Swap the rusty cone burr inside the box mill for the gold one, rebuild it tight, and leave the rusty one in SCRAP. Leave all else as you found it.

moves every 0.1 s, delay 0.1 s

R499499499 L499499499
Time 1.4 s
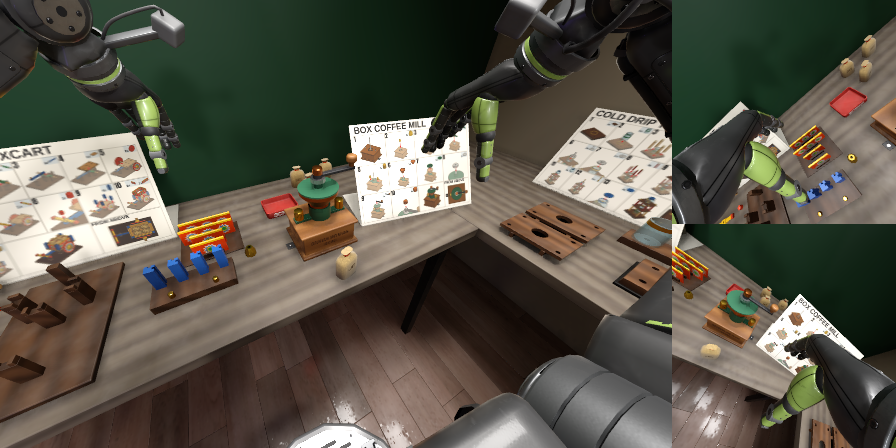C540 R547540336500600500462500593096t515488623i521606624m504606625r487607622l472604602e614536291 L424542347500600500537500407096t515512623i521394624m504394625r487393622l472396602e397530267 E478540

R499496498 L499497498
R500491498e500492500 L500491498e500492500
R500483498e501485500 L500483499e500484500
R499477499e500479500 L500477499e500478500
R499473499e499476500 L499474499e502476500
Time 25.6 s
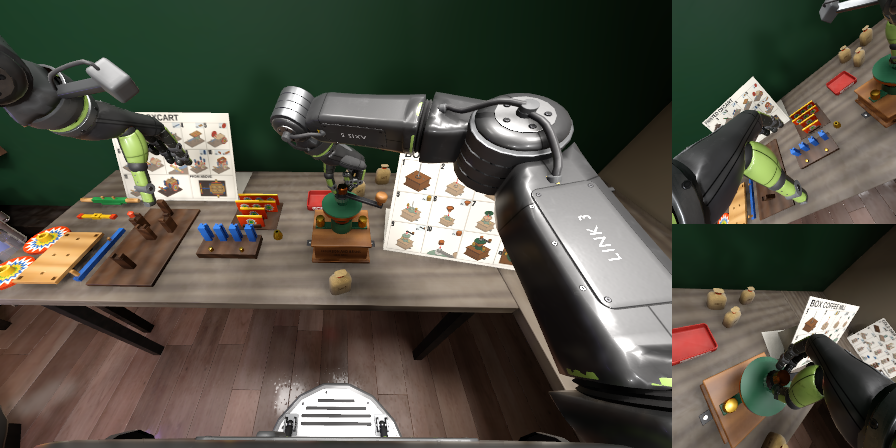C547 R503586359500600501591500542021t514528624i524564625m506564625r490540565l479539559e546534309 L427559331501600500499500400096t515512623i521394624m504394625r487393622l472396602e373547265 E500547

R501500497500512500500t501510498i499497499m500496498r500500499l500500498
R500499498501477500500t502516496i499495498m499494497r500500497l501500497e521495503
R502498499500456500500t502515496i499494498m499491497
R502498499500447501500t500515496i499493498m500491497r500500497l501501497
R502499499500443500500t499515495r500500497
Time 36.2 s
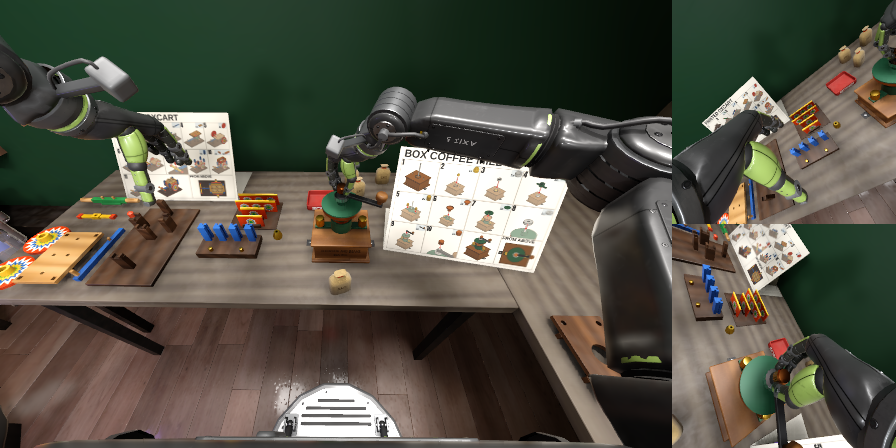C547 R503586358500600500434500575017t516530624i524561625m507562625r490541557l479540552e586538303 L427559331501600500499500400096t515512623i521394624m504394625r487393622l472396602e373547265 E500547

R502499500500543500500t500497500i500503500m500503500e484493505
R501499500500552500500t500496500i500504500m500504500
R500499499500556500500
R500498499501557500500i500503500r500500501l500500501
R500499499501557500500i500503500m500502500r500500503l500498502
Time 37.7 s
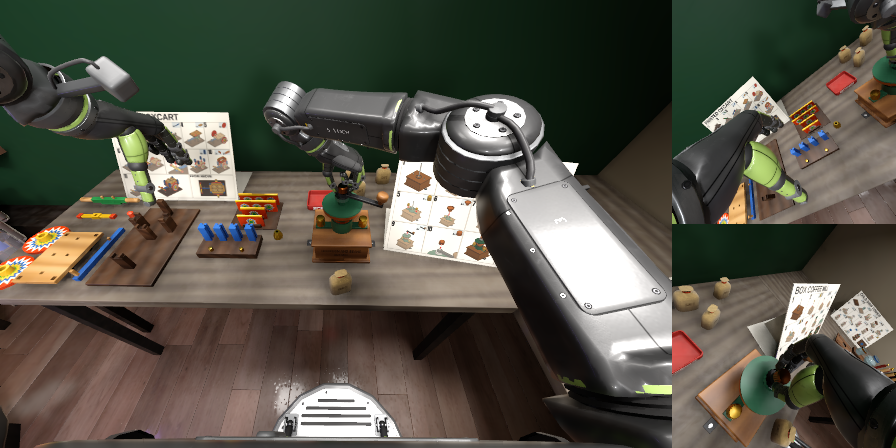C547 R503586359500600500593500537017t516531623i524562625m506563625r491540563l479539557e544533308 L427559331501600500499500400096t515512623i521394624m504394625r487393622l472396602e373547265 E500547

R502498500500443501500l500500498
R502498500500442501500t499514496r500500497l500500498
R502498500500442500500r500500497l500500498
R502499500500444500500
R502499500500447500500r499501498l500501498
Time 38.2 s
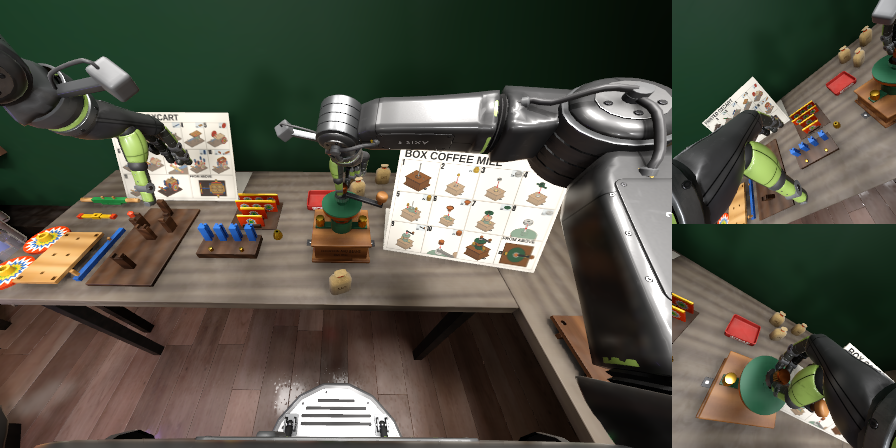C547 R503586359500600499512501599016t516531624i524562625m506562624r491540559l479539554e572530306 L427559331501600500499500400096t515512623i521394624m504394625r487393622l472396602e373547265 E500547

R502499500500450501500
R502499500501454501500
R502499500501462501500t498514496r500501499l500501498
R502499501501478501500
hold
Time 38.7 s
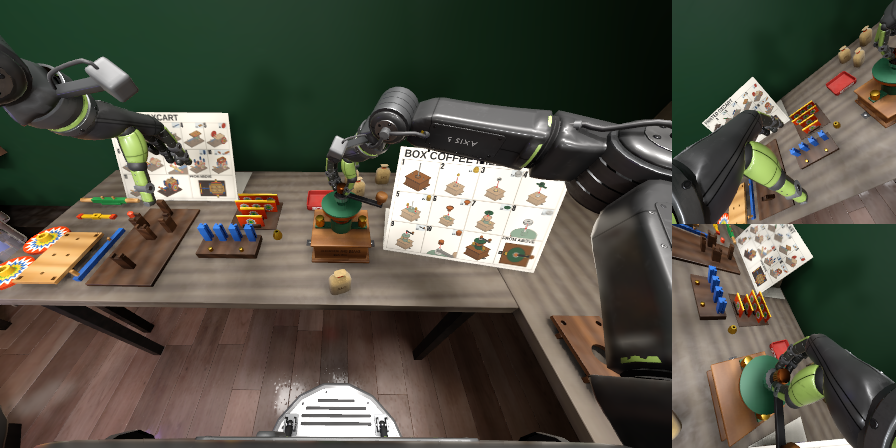C547 R503586358500600500431500572016t517531624i524562625m506562624r490541557l478541552e587539304 L427559331501600500499500400096t515512623i521394624m504394625r487393622l472396602e373547265 E500547

Rt497514496r500501499
hold
R502499501500506500500t498509498i499496499m500496499
R502499501499522500500t500502500i500499500m500499500
R502499501500537500500t501499500i500502500m500501500r500499501e489488502
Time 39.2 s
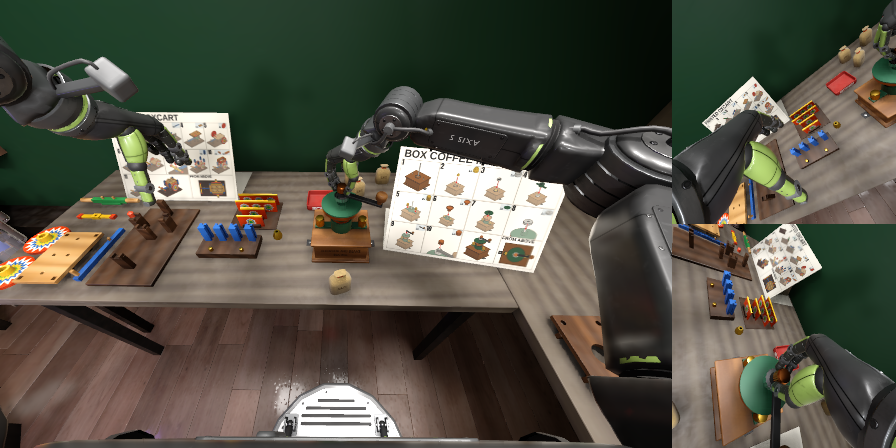C547 R503586358500600500428500570017t516531624i524562625m506562625r490542556l478541551e587540304 L427559331501600500499500400096t515512623i521394624m504394625r487393622l472396602e373547265 E500547

R501499501500548500500t501497500i500504500m500503500e480492506
R501499500500553500500t501497500m500504500
R499499499501556500500
R499498499501557500500
R500498499500558500500e445492507
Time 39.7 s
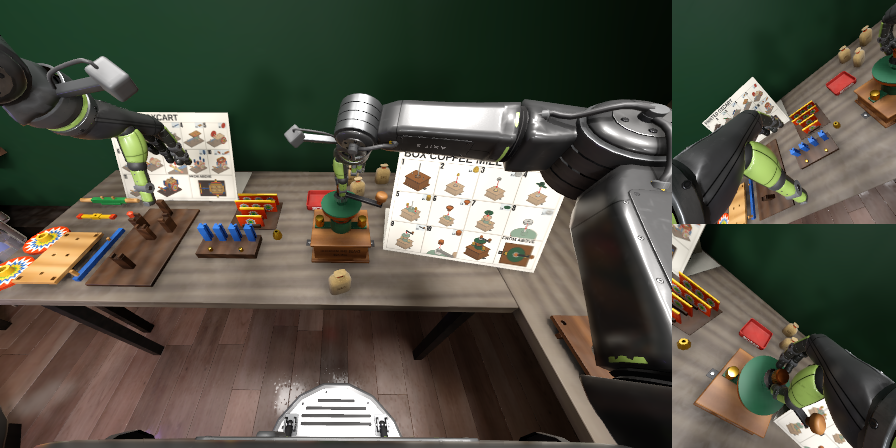C547 R503586359499600500508500600025t516527624i524566625m506566625r490541557l478541551e574533306 L427559331500600500499500400096t515512623i521394624m504394625r487393622l472396602e373547265 E500547

R501499499500558499500t499501500i500496500m500496500r500499509l501498509
R501499498500558499500
R500499498499557500500i500496500m500496500
R500500498499552500500t499503499i499501500m501500500l500500502e446512496
R501500497499541499500t500508498i499499499m500498499l500500499e453503491
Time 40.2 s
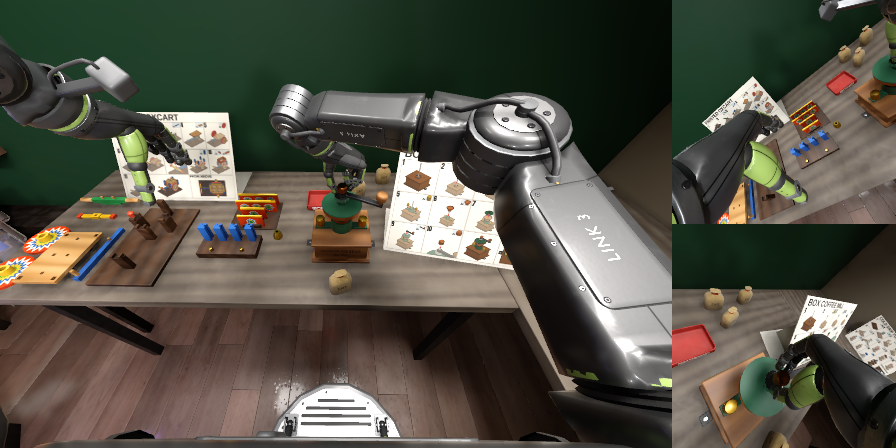C547 R503586359499600501592500540022t515526625i524563625m506563625r490540566l479539559e546534309 L427559331500600500499500400096t515512623i521394624m504394625r487393622l472396602e373547265 E500547

R501499497500508499500t501514497i499496499m500495498r500500497l500500497e487497496
R501498498500474500500t502517495i499493498m499492497e524495504
R502498499500454501500t501515496i499493498r500500497l501500497
R502498500500446501500i499492498m500491497r500500497
R502498499500443500500i499493498r500500497l501501498
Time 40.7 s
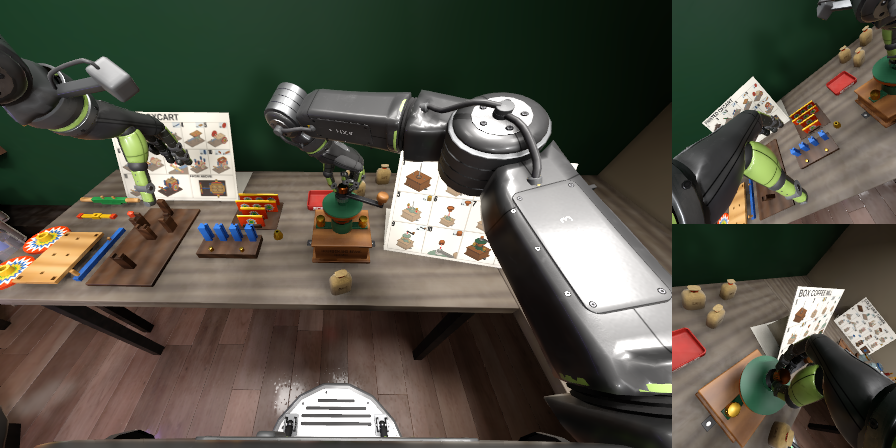C547 R503586359500600500590500543016t517531624i523562625m506563625r490540563l479539557e546532308 L427559331501600500499500400096t515512623i521394624m504394625r487393622l472396602e373547265 E500547

R502498499500443500500t499515495m500493497r500500497l500500498
R502499499500443500500r500500497l500500498
R502499499500442500500
R502499500500444501500t498515495r500501498l500501498
R502499500500448501500
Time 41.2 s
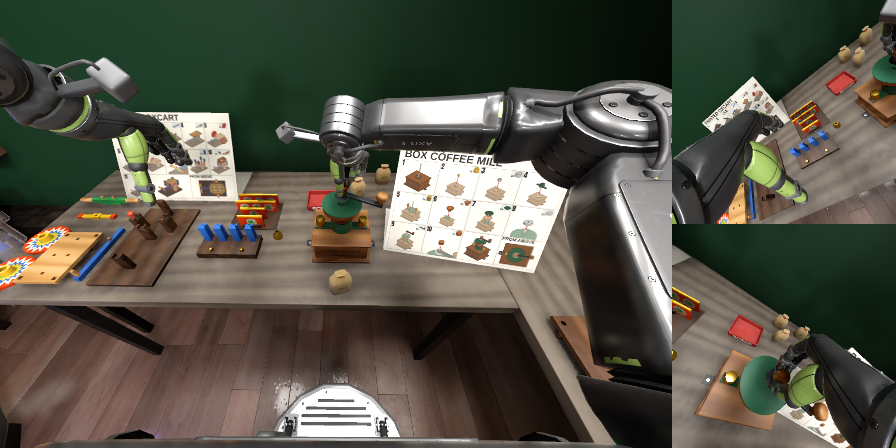C547 R503586358501600499506501600016t517531624i523561625m506562625r491540559l479539553e574530306 L427559331501600500499500400096t515512623i521394624m504394625r487393622l472396602e373547265 E500547

R502499500500452500500
R502499500500455500500t497515495r499501499l500501499
R502499501501466501500
R502499501501483502500
Rr500501499l500501499
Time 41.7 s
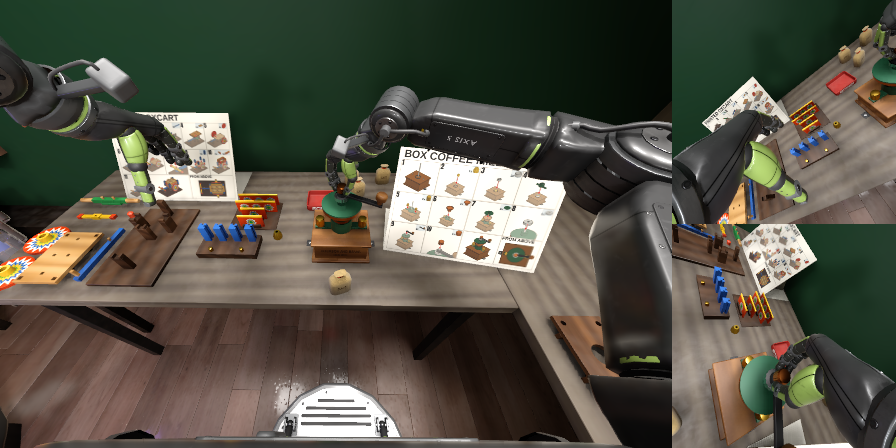C547 R502586358501600500429500571016t516531624i523561625m506562625r490541557l478541552e587539304 L427559331501600500499500400096t515512623i521394624m504394625r487393622l472396602e373547265 E500547

hold
hold
R502499501500518500500t499508498i500497499m500496499
R502499501500537500500t500501500i500500501m500499500l500499501
R502499501500547500500t500498500i500502500m500502500r500499501e480491506
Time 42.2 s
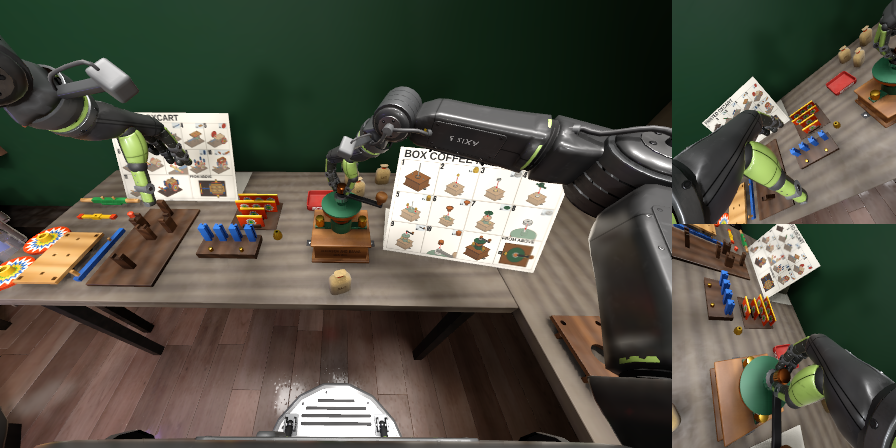C547 R502586358500600500433500575016t516531624i524561625m506563625r490542556l478542551e587539304 L427559331501600500499500400096t515512623i521394624m504394625r487393622l472396602e373547265 E500547

R502499501500552500500t500496500i500504500m500504500
R501499500500556500500
R500498499501557500500m500503500
R499498498500558500500e445490507
R499499498500558500500i500498500m500496500r500499507l501498506
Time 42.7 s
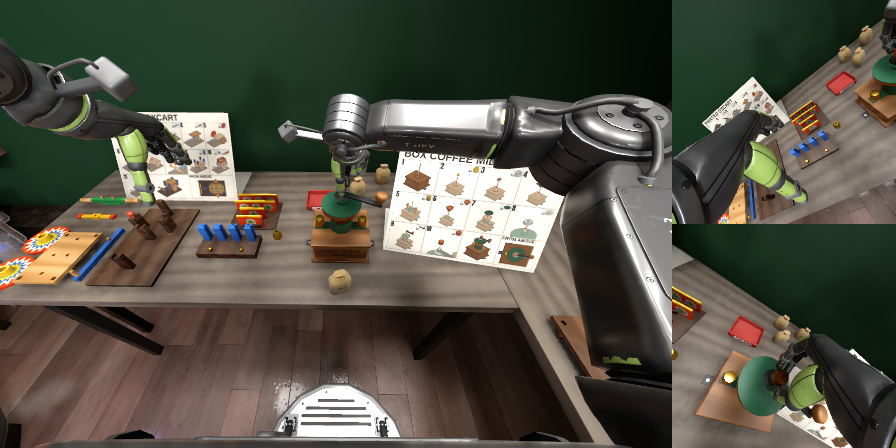C547 R503586359499600500525500597026t515526624i524565625m506567625r490541557l478541552e570532307 L427559331500600500499500400096t515512623i521394624m504394625r487393622l472396602e373547265 E500547

R500499499500558499500t499500500i500496500m500495500r500499509l501498508
R501499499499557499500m500495500
R501500498499553500500i500499500m500499500
R501501497499547500500t500505499m500498499r500501500e448506492
R500499497500530500500t501511498i499497499m500495498r500500498l500500498
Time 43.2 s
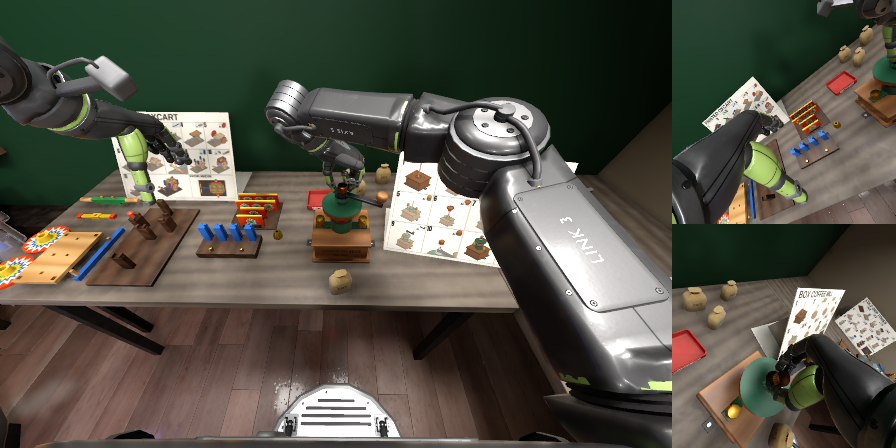C547 R503586359499600500597501525022t515526624i524562625m506563626r490540566l479539559e542535308 L427559331500600500499500400096t515512623i521394624m504394625r487393622l472396602e373547265 E500547

R500496498501511500500t502517496i499494498m500493497r500500497l501500497
Ri499493498m500492497r500500497
R501498498500498500500t501513497m500491497r500500497l501501497
R501497498500484500500t500511497m500492497r500500497
R501496499500467500500t500509498i499495499m499493498r500500497l500500498e532492505
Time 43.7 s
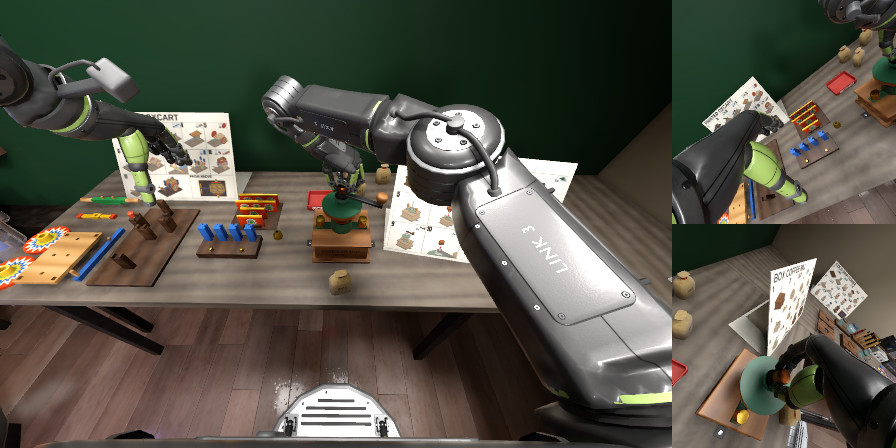C547 R503586359500600500600500502017t516530624i524562625m507562625r490540562l479540556e536534306 L427559331501600500499500400096t515512623i521394624m504394625r487393622l472396602e373547265 E500547

R502495499500454500500t500510497m499493497r500500497l500500498e544488504
R502496499500446500500t500512496i499494498m499492496l500500498e549483500
R502497499500443500500t500514496i499493498m500492496r500501497l500501498e552487498
R502497499500443501500t500516495l500501498
R502497499500443501500
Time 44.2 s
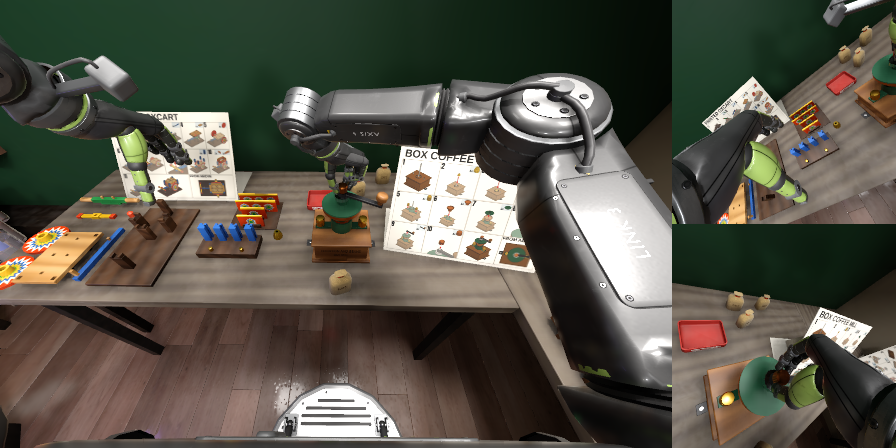C547 R503585359500600500566500575017t516529624i524561625m506561625r490540558l479540553e557528307 L427559331501600500499500400096t515512623i521394624m504394625r487393622l472396602e373547265 E500547

R502497499500443501500t499516495r499501499l500501499
R502497499500445500500
R502497500500448500500
R502497500500452501500r500502499
R502497500500455501500
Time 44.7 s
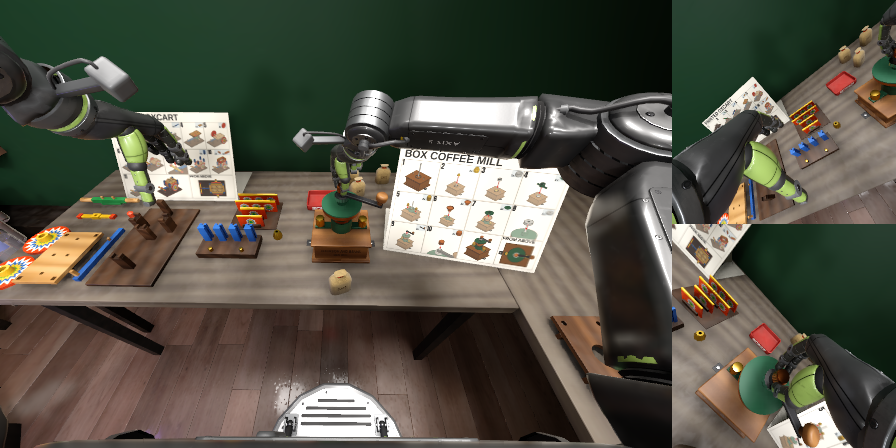C547 R503585358501600499468501595017t516530624i524562625m506561625r490542556l478542551e582533304 L427559331501600500499500400096t515512623i521394624m504394625r487393622l472396602e373547264 E500547

R502497500500465501500
R502496501500483501500
R502495501500495501500t498515495
hold
hold
